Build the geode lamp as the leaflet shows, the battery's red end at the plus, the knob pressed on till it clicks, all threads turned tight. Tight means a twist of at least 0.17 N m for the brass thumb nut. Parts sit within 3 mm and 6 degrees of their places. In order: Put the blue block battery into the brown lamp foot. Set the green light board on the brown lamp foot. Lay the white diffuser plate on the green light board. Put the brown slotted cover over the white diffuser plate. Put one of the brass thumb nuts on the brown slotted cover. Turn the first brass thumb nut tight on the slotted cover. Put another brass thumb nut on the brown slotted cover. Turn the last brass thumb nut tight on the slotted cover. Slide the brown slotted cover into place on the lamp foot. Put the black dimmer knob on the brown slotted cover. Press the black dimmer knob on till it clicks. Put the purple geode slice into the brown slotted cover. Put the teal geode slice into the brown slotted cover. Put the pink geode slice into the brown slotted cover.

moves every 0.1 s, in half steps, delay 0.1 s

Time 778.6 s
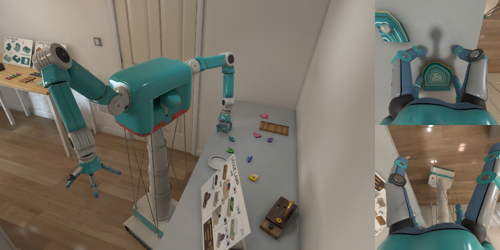C535 R412682415501600501464500593126t500427623i596500609m500572623r405500610e384575455 L570759612493598481409486460089t500545623i540500623m500442623r443500623e565640650

Lm500522499r521500499
Lm500524499r524500499
Lm500526499r526500499
Lm500528498r528500498
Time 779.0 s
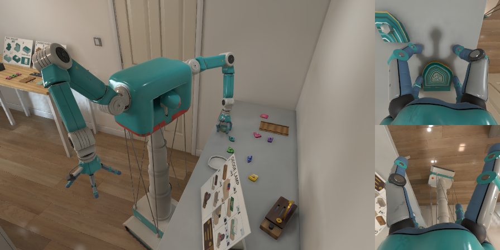C535 R412682415501600501464500593126t500427623i596500609m500572623r405500610e384575455 L570759612493598481409486460088t500545623i545500624m500443622r443500622e565640650

Lm500530497r530500497
Lm500532497r532500497
Lm500534496r534500496
Lm500536495r536500495
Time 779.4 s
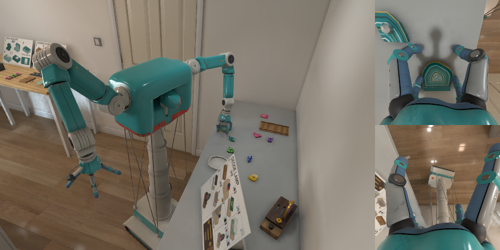C535 R412682415501600501464500593126t500427623i596500609m500572623r405500610e384575455 L570759612493598481409486460088t500545623i546500624m500443622r443500622e565640650

Lm500538495r537500495
Lm500540494r539500494
Lm500541493r541500493
Lm500543492r543500492
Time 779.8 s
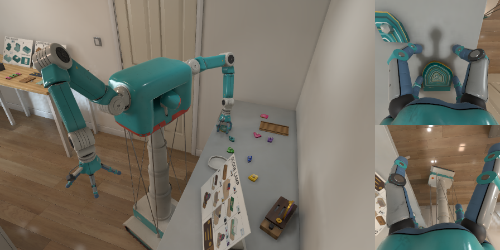C535 R412682415501600501464500593126t500427623i596500609m500572623r405500610e384575455 L570759612493598481409486460088t500545623i546500624m500444622r444500622e565640650

Lm500544491r544500491
Lm500546491r546500491
Lm500547490r547500490
Lm500548490r548500490
hold
hold
hold
L500498500
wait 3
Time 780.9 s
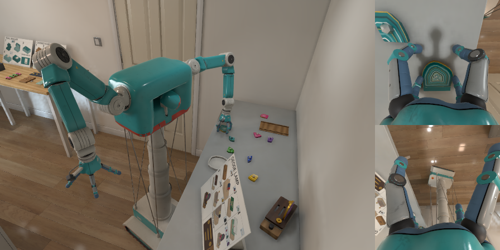C535 R412682415501600501464500593126t500427623i596500609m500572623r405500610e384575455 L570759612493598481409486460088t500545623i546500624m500444622r444500622e565640650

hold
hold
hold
hold
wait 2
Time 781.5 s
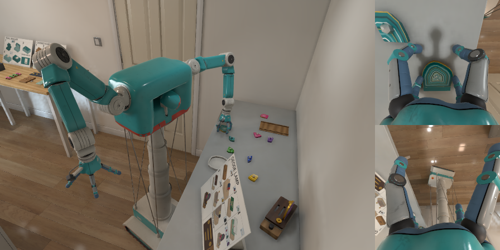C535 R412682415501600501464500593126t500427623i596500609m500572623r405500610e384575455 L570759612493598481409486460088t500545623i546500624m500444622r444500622e565640650

hold
L500482500
L500462500502500500500
L498448498508500498500
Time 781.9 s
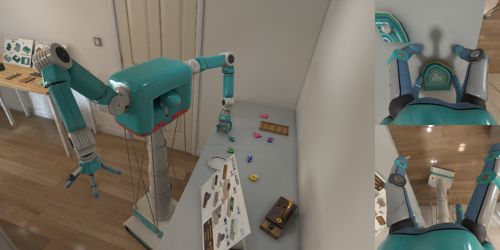C535 R412682415501600501464500593126t500427623i596500609m500572623r405500610e384575455 L570758612493598481409486460088t500545623i546500624m500444622r444500623e565639650

L498444498514500496500
L498450498522500492500
L500460498524500492500
L500466498518500494500
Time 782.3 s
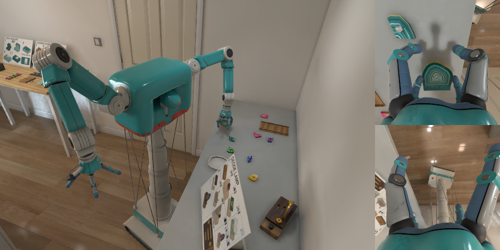C535 R412682415501600501464500593126t500427623i596500609m500572623r405500610e384575455 L569747612496600491409493459088t500545623i546500624m500444622r444500623e563631653

L500468500510500496500
L500478502
hold
hold
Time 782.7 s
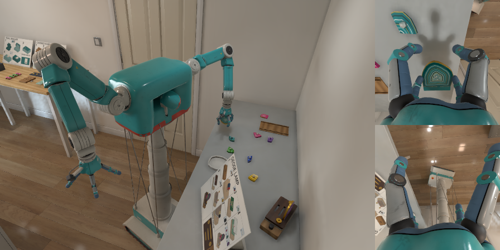C535 R412682415501600501464500593126t500427623i596500609m500572623r405500610e384575455 L570741613500600500409500459088t500545623i546500624m500444622r444500623e562628653

hold
hold
L498498500
hold
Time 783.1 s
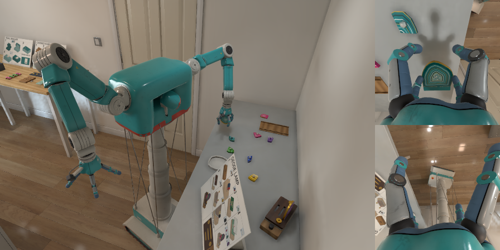C535 R412682415501600501464500593126t500427623i596500609m500572623r405500610e384575455 L570741613500600500409500459088t500545623i546500624m500444622r444500623e562628653

hold
hold
hold
hold
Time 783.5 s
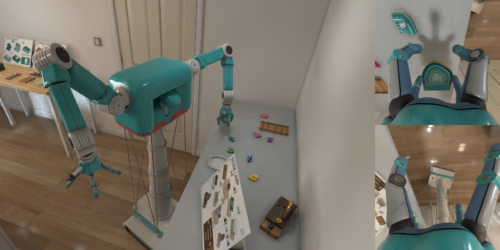C535 R412682415501600501464500593126t500427623i596500609m500572623r405500610e384575455 L570741613500600500409500459088t500545623i546500624m500444622r444500623e562628653

hold
hold
B502500497
B509500487
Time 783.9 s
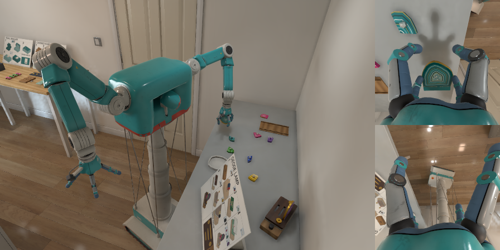C535 R412682415501600501464500593126t500427623i596500609m500572623r405500610e384575455 L570741613500600500409500459088t500545623i546500624m500444622r444500623e562628653

B519499470
R504500496 L506498494 B530499450
R504500494 B538498435
L504498494 B544498422
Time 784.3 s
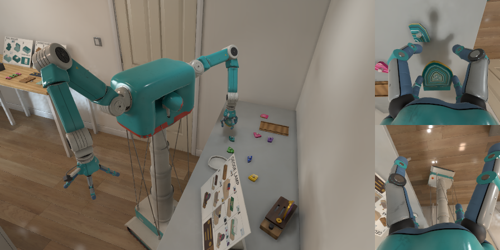C535 R410682412501600500469500595126t500427623i596500609m500572623r405500610e385575454 L578741601500600500407500463088t500545623i546500624m500444622r444500623e573628642

R498498502 L500498498500502500500 B546496415
B546494421
B542492432
B535493448
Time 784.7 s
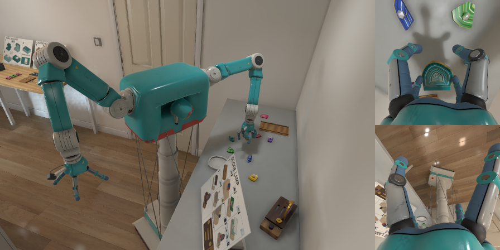C535 R398682413501600500490500599126t500427623i596500609m500572623r405500610e382575459 L602741561500600500401500485088t500545623i546500624m500444622r444500623e605628603

L499498504 B525491472
R498494507 L498498511 B513490500
R499496503 L496496510
L495494509
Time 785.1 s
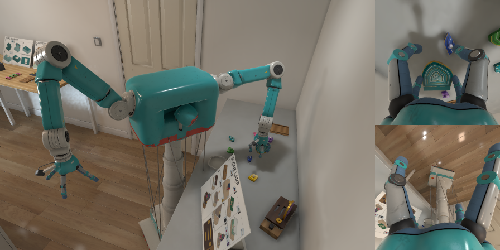C535 R391682414501600501502499600126t500427623i596500609m500572623r405500610e380575463 L612742536499600501400499497088t500545623i546500624m500444622r444500623e620628577

hold
hold
hold
hold
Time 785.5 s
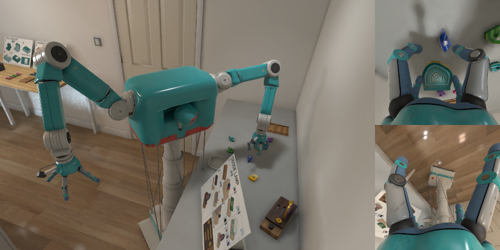C535 R392682413501600500501500600126t500427623i596500609m500572623r405500610e381575460 L611741539500600500400500495088t500545623i546500624m500444622r444500623e619628580

R497498503
hold
hold
B500500500
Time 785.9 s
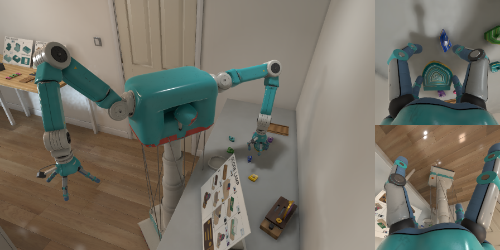C535 R392682413501600500501500600126t500427623i596500609m500572623r405500610e381575460 L611741539500600500400500495088t500545623i546500624m500444622r444500623e619628580

hold
hold
hold
hold
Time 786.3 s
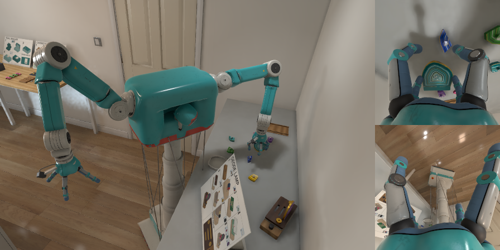C535 R392682413501600500501500600126t500427623i596500609m500572623r405500610e381575461 L611741539500600500400500495088t500545623i546500624m500444622r444500623e619628580

hold
hold
hold
hold
